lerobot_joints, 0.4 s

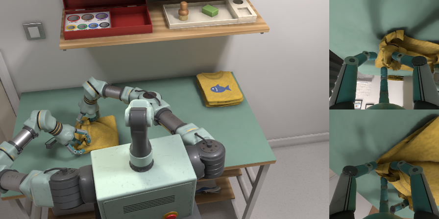R joints 80 -13 -87 40 -123 78 20, 631 161 830, 22 25 -94, -95 -16 -27, 37, tips 0 -27 146, 23 13 146, -23 13 146. L joints 55 53 -61 104 -109 84 55, 470 188 829, 1 -56 -83, 80 51 -33, 39, tips 0 29 146, 23 -13 146, -23 -14 146. Torso joints 314. Base. Camera -544 93 1993, 69 -19 -70, -26 -97 1
{"right_j1.pos": 80.4, "right_j2.pos": -13.0, "right_j3.pos": -87.5, "right_j4.pos": 40.1, "right_j5.pos": -123.3, "right_j6.pos": 78.0, "right_j7.pos": 20.3, "right_grip.pos": 26, "right_thumb_x.pos": 0.0, "right_thumb_y.pos": -27.0, "right_thumb_z.pos": 146.5, "right_index_x.pos": 22.6, "right_index_y.pos": 12.8, "right_index_z.pos": 146.2, "right_middle_x.pos": -23.4, "right_middle_y.pos": 13.5, "right_middle_z.pos": 146.4, "left_j1.pos": 55.4, "left_j2.pos": 53.2, "left_j3.pos": -60.9, "left_j4.pos": 103.9, "left_j5.pos": -109.0, "left_j6.pos": 83.5, "left_j7.pos": 54.8, "left_grip.pos": 28, "left_thumb_x.pos": 0.0, "left_thumb_y.pos": 28.7, "left_thumb_z.pos": 146.3, "left_index_x.pos": 23.5, "left_index_y.pos": -13.5, "left_index_z.pos": 145.9, "left_middle_x.pos": -23.5, "left_middle_y.pos": -13.9, "left_middle_z.pos": 146.0, "t1.pos": 313.7, "forward.pos": 0.0, "left.pos": 0.0, "turn_left.pos": 0.0}

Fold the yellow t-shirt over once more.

{"right_j1.pos": 80.4, "right_j2.pos": -13.0, "right_j3.pos": -87.5, "right_j4.pos": 40.1, "right_j5.pos": -123.3, "right_j6.pos": 77.9, "right_j7.pos": 20.3, "right_grip.pos": 29, "right_thumb_x.pos": 0.0, "right_thumb_y.pos": -28.0, "right_thumb_z.pos": 146.4, "right_index_x.pos": 24.6, "right_index_y.pos": 13.8, "right_index_z.pos": 146.2, "right_middle_x.pos": -25.0, "right_middle_y.pos": 14.2, "right_middle_z.pos": 147.2, "left_j1.pos": 55.4, "left_j2.pos": 53.2, "left_j3.pos": -60.9, "left_j4.pos": 103.9, "left_j5.pos": -109.0, "left_j6.pos": 83.5, "left_j7.pos": 54.8, "left_grip.pos": 30, "left_thumb_x.pos": 0.0, "left_thumb_y.pos": 29.3, "left_thumb_z.pos": 147.0, "left_index_x.pos": 25.5, "left_index_y.pos": -14.5, "left_index_z.pos": 146.9, "left_middle_x.pos": -25.5, "left_middle_y.pos": -14.9, "left_middle_z.pos": 147.0, "t1.pos": 313.7, "forward.pos": 0.0, "left.pos": -0.1, "turn_left.pos": 0.0}
